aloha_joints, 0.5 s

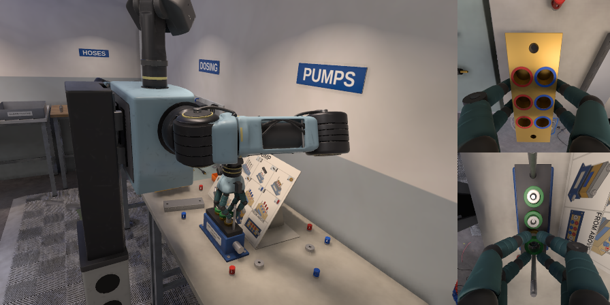R joints 94 23 -114 130 -102 71 -72, 271 -39 932, 0 0 -100, 100 0 0, 6, tips 19 -11 130, 19 12 130, -19 12 130, -19 -12 130. L joints 84 116 -123 134 -117 62 -65, 221 409 869, -1 0 -100, 1 -100 0, 49, tips 18 32 130, 19 -33 131, -19 -33 131, -19 33 131. Torso joints 746. Base. Camera -144 -723 1410, 48 82 -32, 87 -49 5
[1.470, 2.017, -2.149, 2.343, -2.045, 1.081, -1.130, 0.44, 0.018, 0.032, 0.130, 0.019, -0.033, 0.131, -0.019, -0.033, 0.131, -0.019, 0.033, 0.131, 1.646, 0.405, -1.990, 2.273, -1.775, 1.231, -1.255, 0.05, 0.019, -0.011, 0.130, 0.019, 0.012, 0.130, -0.019, 0.012, 0.130, -0.019, -0.012, 0.130, 0.746, 0.000, 0.000, 0.000]

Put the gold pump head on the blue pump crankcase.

[1.470, 2.023, -2.141, 2.350, -2.041, 1.089, -1.132, 0.31, 0.018, 0.004, 0.121, 0.019, 0.010, 0.112, -0.019, 0.010, 0.112, -0.019, -0.009, 0.113, 1.633, 0.400, -2.004, 2.266, -1.797, 1.222, -1.249, 0.04, 0.019, -0.010, 0.130, 0.019, 0.010, 0.130, -0.019, 0.011, 0.130, -0.019, -0.011, 0.130, 0.746, 0.000, 0.000, 0.000]
